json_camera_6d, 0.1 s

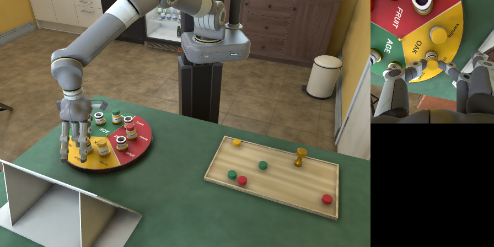R -358 54 1061, 0 82 57, -6 56 -82, 22, tips 0 -24 174, 30 99 175, 0 21 176, -30 108 171. Base. Camera 769, -1 -80 -60
{"arm": {"position": [-0.358, 0.054, 1.061], "rotation": [0.998, 0.036, -0.051, -0.063, 0.564, -0.823], "gripper": 0.022, "thumb": [0.000, -0.024, 0.174], "index": [0.030, 0.099, 0.175], "middle": [0.000, 0.021, 0.176], "ring": [-0.030, 0.108, 0.171]}, "base": [0.000, 0.000, 0.000]}

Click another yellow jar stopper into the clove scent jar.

{"arm": {"position": [-0.358, 0.053, 1.059], "rotation": [0.998, 0.035, -0.050, -0.061, 0.565, -0.823], "gripper": 0.024, "thumb": [0.000, -0.026, 0.173], "index": [0.030, 0.099, 0.175], "middle": [0.000, 0.022, 0.175], "ring": [-0.030, 0.108, 0.171]}, "base": [0.000, 0.000, 0.000]}
